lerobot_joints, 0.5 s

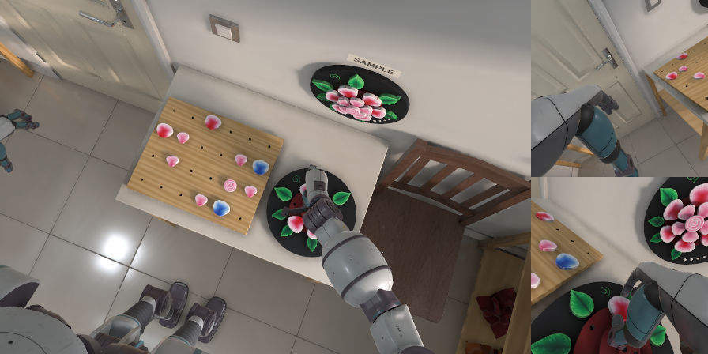R joints 68 66 -92 109 34 -39 60, 599 -303 44, -1 6 -100, 98 18 0, 26, tips 24 26 134, 25 89 135, 9 55 79. L joints 48 114 -72 133 47 -26 53, 379 521 235, 1 0 -100, -100 0 -1, 119, tips 22 14 152, 30 -130 154, 6 -130 154. Torso joints 562. Base. Camera 288 -267 1412, 21 8 -97, 36 -93 0
{"right_j1.pos": 67.6, "right_j2.pos": 66.0, "right_j3.pos": -92.3, "right_j4.pos": 109.3, "right_j5.pos": 34.4, "right_j6.pos": -38.6, "right_j7.pos": 59.8, "right_grip.pos": 22, "right_thumb_x.pos": 24.4, "right_thumb_y.pos": 25.8, "right_thumb_z.pos": 133.9, "right_index_x.pos": 24.7, "right_index_y.pos": 89.5, "right_index_z.pos": 135.5, "right_middle_x.pos": 8.8, "right_middle_y.pos": 54.8, "right_middle_z.pos": 78.9, "left_j1.pos": 48.4, "left_j2.pos": 113.6, "left_j3.pos": -72.0, "left_j4.pos": 133.3, "left_j5.pos": 47.4, "left_j6.pos": -26.2, "left_j7.pos": 53.0, "left_grip.pos": 100, "left_thumb_x.pos": 21.5, "left_thumb_y.pos": 13.6, "left_thumb_z.pos": 151.9, "left_index_x.pos": 29.9, "left_index_y.pos": -129.6, "left_index_z.pos": 153.6, "left_middle_x.pos": 5.8, "left_middle_y.pos": -130.1, "left_middle_z.pos": 154.5, "t1.pos": 561.6, "forward.pos": 0.0, "left.pos": 0.0, "turn_left.pos": 0.0}

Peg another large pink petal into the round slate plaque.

{"right_j1.pos": 67.2, "right_j2.pos": 65.7, "right_j3.pos": -92.2, "right_j4.pos": 108.8, "right_j5.pos": 34.1, "right_j6.pos": -38.3, "right_j7.pos": 60.0, "right_grip.pos": 9, "right_thumb_x.pos": 24.7, "right_thumb_y.pos": 32.4, "right_thumb_z.pos": 132.3, "right_index_x.pos": 25.7, "right_index_y.pos": 83.6, "right_index_z.pos": 133.6, "right_middle_x.pos": 8.8, "right_middle_y.pos": 54.9, "right_middle_z.pos": 78.9, "left_j1.pos": 48.4, "left_j2.pos": 113.6, "left_j3.pos": -72.0, "left_j4.pos": 133.3, "left_j5.pos": 47.4, "left_j6.pos": -26.2, "left_j7.pos": 53.0, "left_grip.pos": 100, "left_thumb_x.pos": 21.5, "left_thumb_y.pos": 13.6, "left_thumb_z.pos": 151.9, "left_index_x.pos": 29.9, "left_index_y.pos": -129.6, "left_index_z.pos": 153.6, "left_middle_x.pos": 5.8, "left_middle_y.pos": -130.1, "left_middle_z.pos": 154.5, "t1.pos": 561.7, "forward.pos": 0.0, "left.pos": 0.0, "turn_left.pos": 0.0}
